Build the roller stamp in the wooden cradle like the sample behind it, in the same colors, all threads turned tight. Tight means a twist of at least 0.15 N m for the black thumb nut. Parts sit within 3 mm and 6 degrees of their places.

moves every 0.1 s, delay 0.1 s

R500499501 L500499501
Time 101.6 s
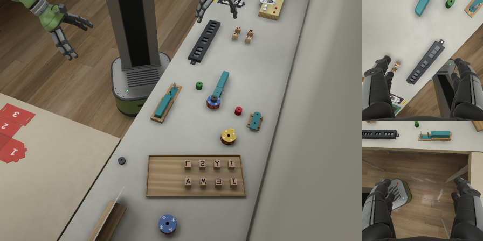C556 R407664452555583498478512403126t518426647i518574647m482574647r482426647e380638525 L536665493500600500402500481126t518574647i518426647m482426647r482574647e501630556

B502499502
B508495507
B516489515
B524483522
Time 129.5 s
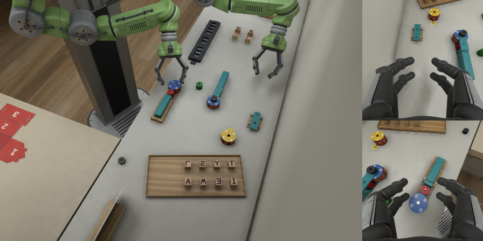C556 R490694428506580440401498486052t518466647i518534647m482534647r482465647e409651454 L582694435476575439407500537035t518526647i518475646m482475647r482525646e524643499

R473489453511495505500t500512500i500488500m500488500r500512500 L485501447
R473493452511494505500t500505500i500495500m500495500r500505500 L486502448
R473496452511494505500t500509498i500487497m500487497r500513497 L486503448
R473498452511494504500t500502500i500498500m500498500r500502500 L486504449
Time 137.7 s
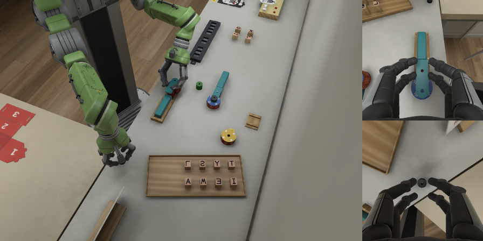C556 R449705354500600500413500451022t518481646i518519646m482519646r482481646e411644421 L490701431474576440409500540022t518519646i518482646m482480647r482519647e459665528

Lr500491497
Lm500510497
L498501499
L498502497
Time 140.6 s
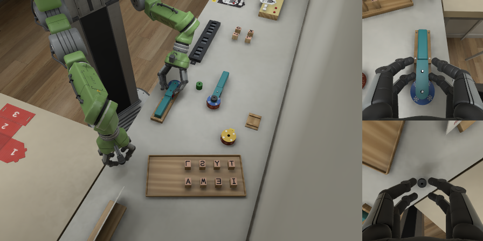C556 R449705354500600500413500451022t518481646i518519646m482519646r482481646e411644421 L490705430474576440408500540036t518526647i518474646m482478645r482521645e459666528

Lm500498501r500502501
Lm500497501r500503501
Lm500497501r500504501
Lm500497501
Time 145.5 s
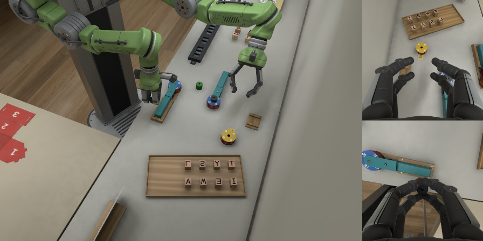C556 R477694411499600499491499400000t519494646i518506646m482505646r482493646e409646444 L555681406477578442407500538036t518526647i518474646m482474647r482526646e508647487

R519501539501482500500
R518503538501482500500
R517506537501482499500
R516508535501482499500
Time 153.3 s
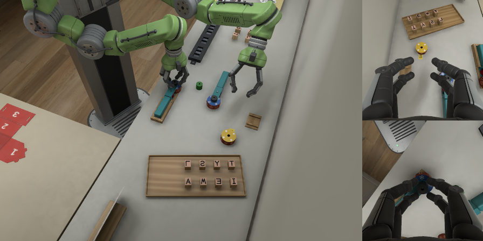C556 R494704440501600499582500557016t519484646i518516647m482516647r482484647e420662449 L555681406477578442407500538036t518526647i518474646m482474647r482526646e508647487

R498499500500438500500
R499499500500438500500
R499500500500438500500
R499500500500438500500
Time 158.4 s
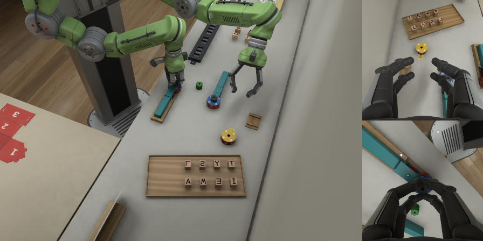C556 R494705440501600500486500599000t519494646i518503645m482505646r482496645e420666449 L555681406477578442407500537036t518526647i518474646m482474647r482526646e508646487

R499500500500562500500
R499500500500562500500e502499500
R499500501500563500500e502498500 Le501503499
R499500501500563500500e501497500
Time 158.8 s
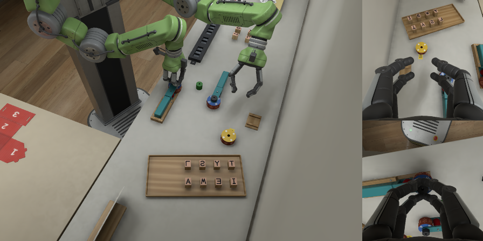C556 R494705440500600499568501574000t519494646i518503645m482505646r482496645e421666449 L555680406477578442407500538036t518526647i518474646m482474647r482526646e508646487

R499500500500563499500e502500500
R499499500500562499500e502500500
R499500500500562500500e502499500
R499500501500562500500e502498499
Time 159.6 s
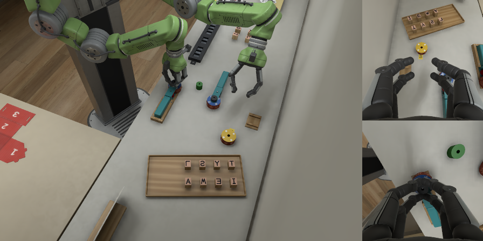C556 R494705440499600499569500428000t519494646i518503645m482505646r482496645e422667448 L555681406477578442407500537036t518526647i518474646m482474647r482526646e508646487

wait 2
R499500500i500461470m500460469r500539470
Rt500521487i500471480m500470479r500529480
Rt500504496i500493495m500491494r500507495
Rt500492500i500510501m500508500r500490501
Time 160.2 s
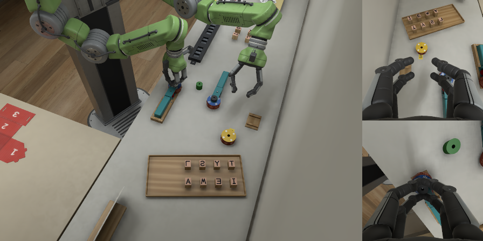C556 R494705440499600500567500426000t519494646i518503645m482505646r482496645e422667448 L555681406477578442407500537036t518526647i518474646m482474647r482526646e508646487

Rt500491501i500512501m500510501r500489501
Ri500512502
Rt500496501i500508502m500506501r500494501
Ri500503500
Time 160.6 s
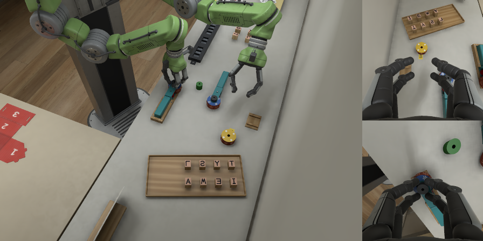C556 R494705440499600500567500426014t519485647i518515646m482514647r482486646e422667448 L555681406477578442407500537036t518526647i518474646m482474647r482526646e508646487

R499499500499496500500m500501500
R499498500500475500500
R498498501500453500500
R498499500500441500500
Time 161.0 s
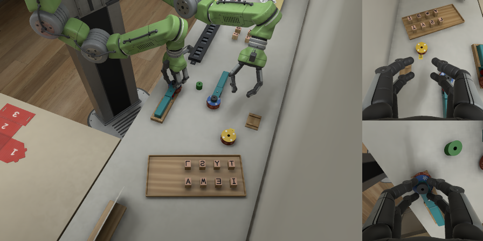C556 R494705440499600499582500443016t519484647i518516646m482516647r482484647e422666449 L555681406477578442407500537036t518526647i518474646m482474647r482526646e508646487

R499498500500438500500
R499498500500438500500
R499499500500438500500
R499500500500438500500
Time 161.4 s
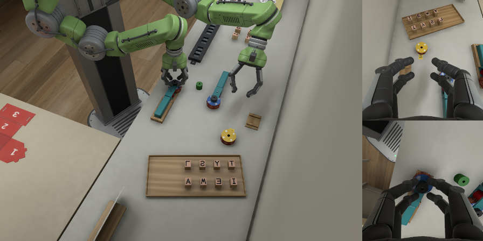C556 R494704440500600499597500525016t519484647i518516646m482516647r482484647e420663449 L555681406477578442407500538036t518526647i518474646m482474647r482526646e508646487

R499500500500438500500
R498499500500438500500
R498499500500438500500
R499499500500438500500
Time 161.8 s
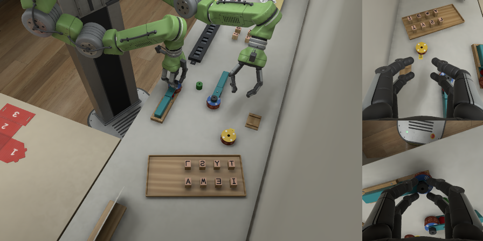C556 R494704440501600499551500586016t519484647i518516646m482516647r482484647e419660449 L555681406477578442407500538036t518526647i518474646m482474647r482526646e508646487

R499500501500438500500
R499500500500438500500
R499499500500439500500
R499499500500438500500
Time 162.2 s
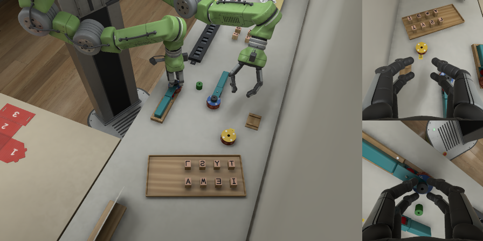C556 R494704440501600500457500590016t519484647i518516646m482516647r482484647e418656449 L555681406477578442407500538036t518526647i518474646m482474647r482526646e508646487

R498500500500438500500
R499499500500438500500
R499499500500438500500
R499500501500438500500
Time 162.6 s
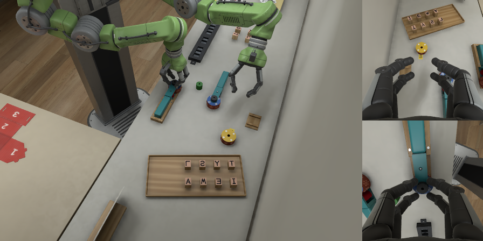C556 R494704440500600501403500524016t519484647i518516646m482516647r482484647e418652449 L555681406477578442407500537036t518526647i518474646m482474647r482526646e508646487

R498500500500438500500e501497500
R499499500500438500500
R499499500500438500500e502499500
R499499500500438500500e501499500
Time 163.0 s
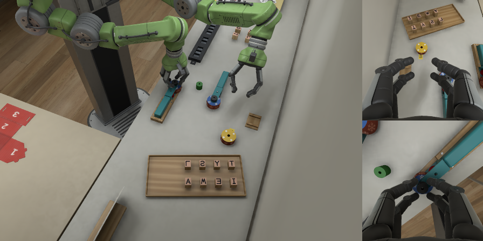C556 R494704440499600501419500441016t519484647i518516646m482516647r482484647e419650449 L555681406477578442407500537036t518526647i518474646m482474647r482526646e508647487

R499499500500438500500e501500500
R499499500500438500500e501500500
R499500501500442500500
R499500501501463500500
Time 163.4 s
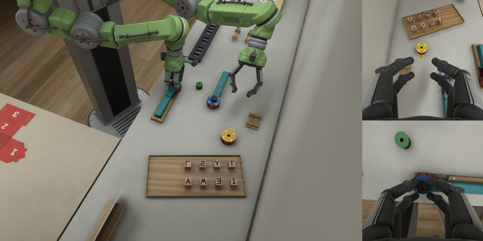C556 R494704440499600500493499400016t519484647i518516646m482516647r482484647e419650449 L555681406477578442407500537036t518526647i518474646m482474647r482526646e508647487

R499499500501485500500
R498499500500497500500
hold
hold
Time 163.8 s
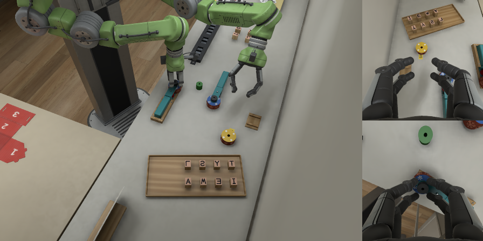C556 R494704440499600500516500401016t519484647i518516646m482516647r482484647e419649449 L555681406477578442407500537036t518526647i518474646m482474647r482526646e508647487

R499501500t500503500i500498501m500497500r500503500
Rt500504499i500497499m500495499r500505499
R499501500t500514494i500482492m500481492r500519492
Rt500504500i500496500m500496500r500504500
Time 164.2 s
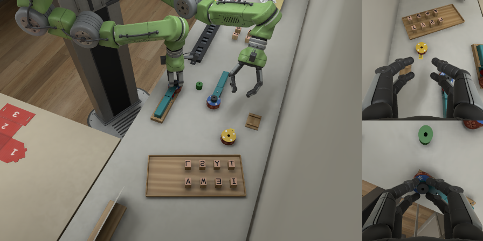C556 R494705440499600500516500401005t519490645i518511644m482509645r482491645e419649449 L555681406477578442407500537036t518526647i518474646m482474647r482526646e508647487

Rt500501502i500500502m500499502r500501502
Rt500500503i500502504m500500503
Rt500503501i500498501m500497501r500503501
R499500500500504500500t500505500i500496500m500496500r500504500
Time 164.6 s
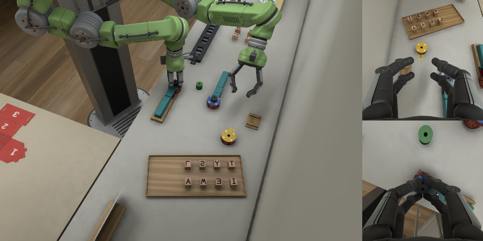C556 R494705440499600500516500401001t519493647i518510647m482508647r482492647e419649449 L555681406477578442407500538036t518526647i518474646m482474647r482526646e508647487

R499499500500524500500i500494500r500504500
R499499500500547499500t500512493i500482491m500482490r500517491
R499500500500560499500t500523485i500468479m500467478r500531479
R499500500500562500500t500531478i500459467m500457466r500541467
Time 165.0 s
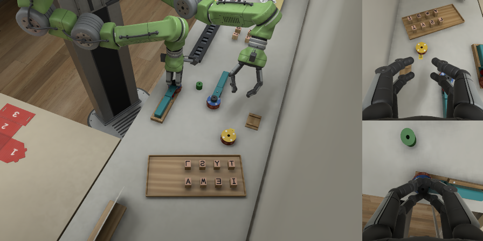C556 R494705440499600500473500404000t519495646i518506646m482506647r482495646e419651449 L555681406477578442407500537036t518526647i518474646m482474647r482526646e508647487

R499499500500562500500m500457467
R499499500500562500500t499528481i500462470m500459468r500538470
R498499500500563500500
R498499500499562500500
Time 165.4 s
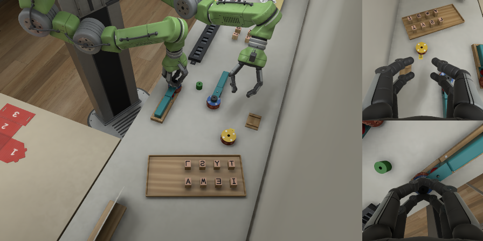C556 R494705440500600501409500459000t519498645i518504645m482504646r482498644e419656448 L555681406477578442407500537036t518526647i518474646m482474647r482526646e508647487

R499499501499562500500
R499500501500562500500
R499500500500562499500
R499499500500562499500r500537471
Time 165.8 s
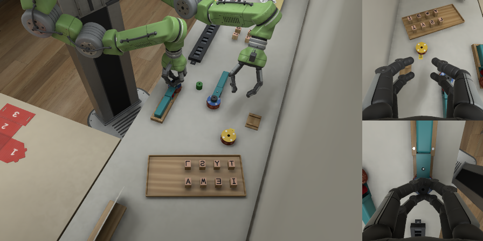C556 R494705440501600501415500553000t519498645i518504645m482505647r482498644e419662448 L555681406477578442407500537036t518526647i518474646m482474647r482526646e508647487

R499499500500562500500m500458466
R499499501500562500500
R499499501500562500500
R499499501500563500500e503504500
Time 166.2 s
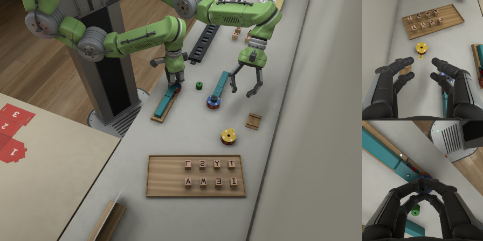C556 R494705440501600500476501597000t519497645i518504645m482505647r482499644e420665449 L555681406477578442407500537036t518526647i518474646m482474647r482526646e508647487

R499499501500562500500e502500500
R499499501500562500500e502499500
R499499501500562500500t499529480e502499500
R499499501500562499500e502498500
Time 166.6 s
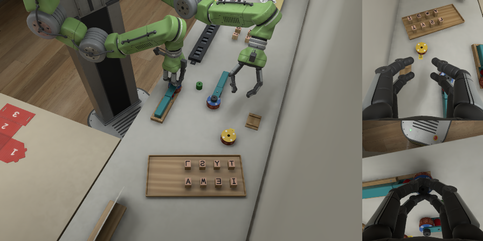C556 R494705440501600499560501580000t519497646i518504645m482506648r482499644e421666449 L555681406477578442407500537036t518526647i518474646m482474647r482526646e508647487

R499499501500562499500m500457465
R499499501500562499500e502499499 Le501500499
R499499500500562500500e502497499
R499499500500563500500
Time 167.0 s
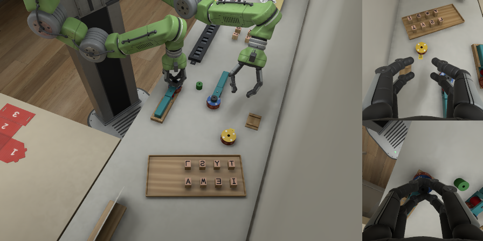C556 R494705440500600499600500494000t519497646i518504645m482507648r482500644e421665449 L555680406477578442407500538036t518526647i518474646m482474647r482526646e508647487

R499500500500562500500
R499499500500558499500
R499499500500538499500
hold
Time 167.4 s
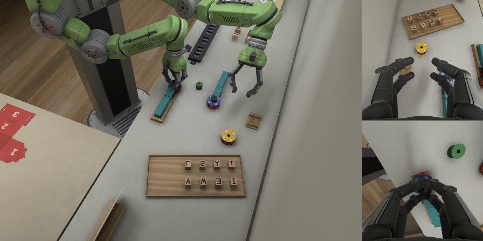C556 R494705440499600499569500427000t519496646i518503644m482507648r482500644e422668448 L555681406477578442407500537036t518526647i518474646m482474647r482526646e508647487

R499500500500503500500t500528482i500465475m500458468r500533476
Rt500522487i500474484m500465477r500526484
Rt499521487m500466477r500525484
Rt499522487i500474484m500466477
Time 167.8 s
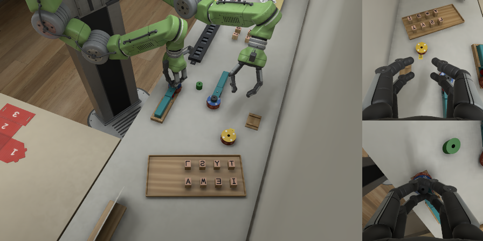C556 R494705440499600499567500425000t519496647i518502644m482507648r482499644e422668448 L555681406477578442407500537036t518526647i518474646m482474647r482526646e508647487

Rt499514491i500483490m500475484r500516490
Rt500500497i500500499m500493494r500499499
Rt500490500i500512502m500507498r500486503
Rt500488501i500515503m500508499r500485503
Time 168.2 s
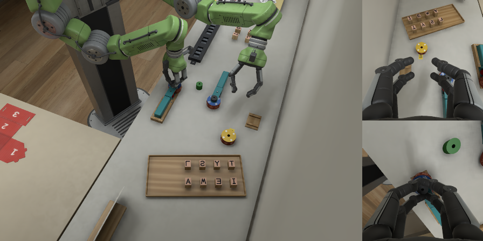C556 R494705440499600499567500426000t519494645i518503644m482509647r482496644e423668448 L555681406477578442407500537036t518526647i518474646m482474647r482526646e508647487

Rt499488502i500516503r500487503
Rt500495501i500508502r500492502
Rt500499500i500502501r500498501
R499499500500496500500t500501500i500499500
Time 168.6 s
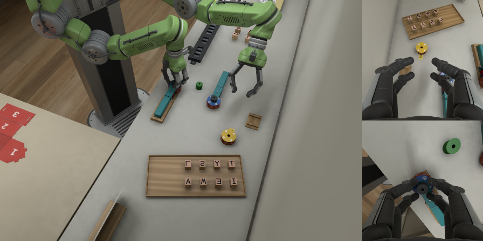C556 R494705440499600499567500425019t519483647i518518647m482516647r482483647e422668448 L555681406477578442407500537036t518526647i518474646m482474647r482526646e508647487

R499498500500476500500
R498498500500453500500
R498498500500441500500i500499500
R499498500500439500500
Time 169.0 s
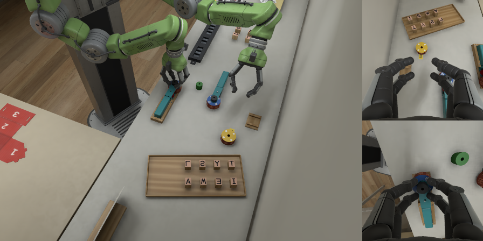C556 R494705440499600499596500470017t518484647i518517647m482516647r482484647e422666449 L555681406477578442407500538036t518526647i518474646m482474647r482526646e508647487

R499498501500438500500
R499499501500438500500
R499499500500438500500
R498500500500438500500
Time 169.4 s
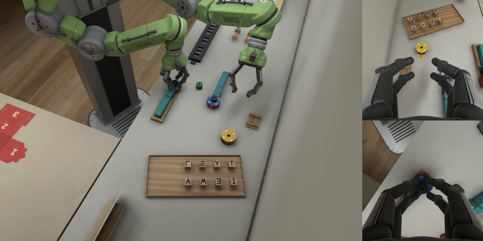C556 R494704440500600499584500554016t518484647i518516647m482516647r482484647e420663449 L555681406477578442407500538036t518526647i518474646m482474647r482526646e508647487

R498500500500439500500
R499500500500439500500
R499499500500438500500
R499499500500438500500
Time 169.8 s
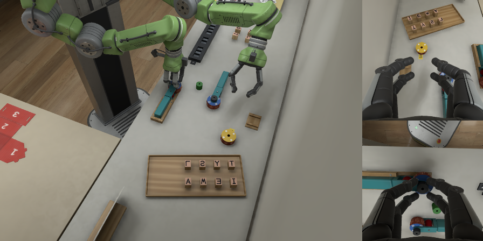C556 R494705440501600500523500597016t518484647i518516647m482516647r482484647e419661449 L555681406477578442407500538036t518526647i518474646m482474647r482526646e508647487

R498499500500438500500
R499499500500439500500
R499500500500439500500
R499500500500438500500
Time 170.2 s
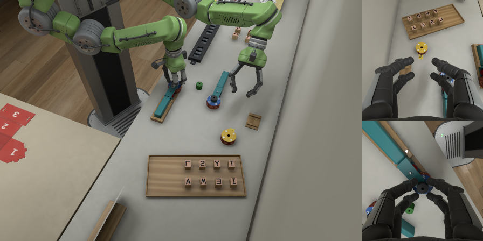C556 R494704440501600501440500580016t518484647i518516647m482516647r482484647e418657449 L555681406477578442407500538036t518526647i518474646m482474647r482526646e508647487

R499499500500438500500
R499499500500438500500
R499499500500438500500
R498499500500438500500e499486500 Le501501499
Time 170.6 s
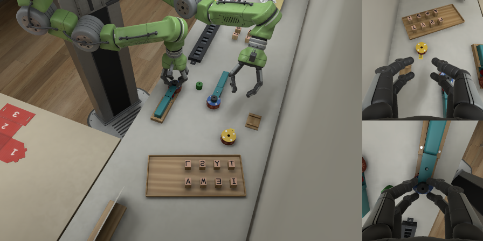C556 R494704440500600501400500494016t518484647i518516647m482516647r482484647e418652449 L555681406477578442407500537036t518526647i518474646m482474647r482526646e508647487

R498499501500439500500
R499500501500439500500e501496500
R499500500500438500500
R499499500500438500500e501501500
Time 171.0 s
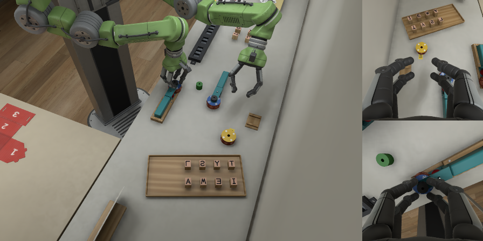C556 R494705440499600500440499420016t518484647i518516647m482516647r482484647e418649449 L555681406477578442407500537036t518526647i518474646m482474647r482526646e508648487

R499499500501438500500e501501500 Le500495499
R499500500501442500500
R499499500500462500500
R498500501500485500500
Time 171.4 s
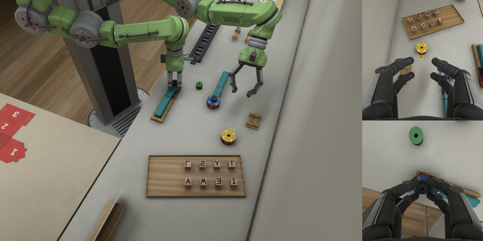C556 R494705440499600500511500401016t518484647i518516647m482516647r482484647e419648449 L555681406477578442407500538036t518526647i518474646m482474647r482526646e508647487

hold
hold
R499500500t500504500i500497500m500497500r500504500
R499501499t500505499i500493498m500493498r500507498
Rt500515494i500479491m500479491r500521491
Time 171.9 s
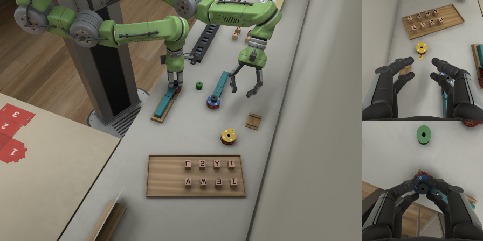C556 R494705440499600500513500401010t518487647i518513646m482514646r482487647e418648449 L555681406477578442407500537036t518526647i518474646m482474647r482526646e508647487

Rt500504500i500496500m500496500r500504500
Rt500502501i500500502m500500502r500501502
Rt500501502i500501503m500501503
Rt500504500i500498501m500497501r500503501
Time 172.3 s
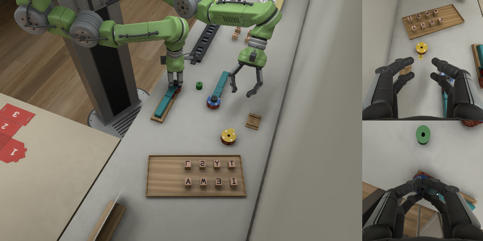C556 R494705440499600500513500401000t518492646i518507646m482508646r482493646e419648449 L555681406477578442407500537036t518526647i518474646m482474647r482526646e508647487

Rt500503500m500497500r500502500
Rt500514493i500481490m500480490r500519490
Rt500525485i500466477m500465477r500534477
Rt500530479i500459468m500459467r500542467
R499499500500504500500m500462470r500538470
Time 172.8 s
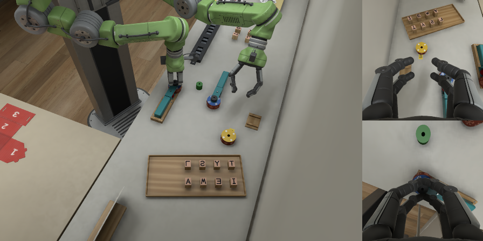C556 R494705440499600500513500401000t519497645i518503645m482504645r482497645e419648449 L555681406477578442407500537036t518526647i518474646m482474647r482526646e508647487

R499499501500524500500i500462470
R499499500500546499500
R499500500500559499500m500461469
R499500500499562500500
